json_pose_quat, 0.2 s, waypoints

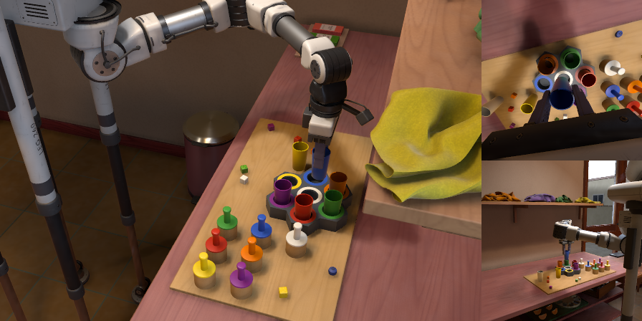R 769 -7 161, 1 0 -100, 0 -100 0, 40. Base. Camera 895 -938 888, -25 74 -62, 95 32 0
{"arm": {"position": [0.769, -0.007, 0.161], "rotation": [0.001, 1.000, 0.001, 0.003], "gripper": 0.040}, "base": [0.000, 0.000, 0.000]}

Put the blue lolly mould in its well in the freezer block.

{"arm": {"position": [0.758, 0.039, 0.141], "rotation": [0.000, 1.000, 0.001, 0.002], "gripper": 0.037}}
